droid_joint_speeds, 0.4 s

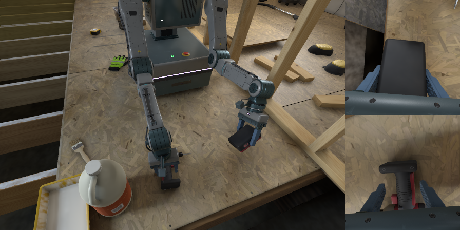R joints 53 4 33 9 -79 6, 791 -278 91, 12 9 -99, -18 -98 -11, 66. L joints 44 -11 60 6 -79 -87, 801 67 191, 40 -27 -87, -91 0 -42, 75. Torso joints 80. Camera 1085 -377 773, -63 25 -73, 33 94 3

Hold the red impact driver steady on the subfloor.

[-0.11, -0.01, -0.03, 0.00, 0.30, -0.03, 0.40, 0.00, 0.00, 0.00, 0.00, 0.00, 0.00, 0.41, 0.000]
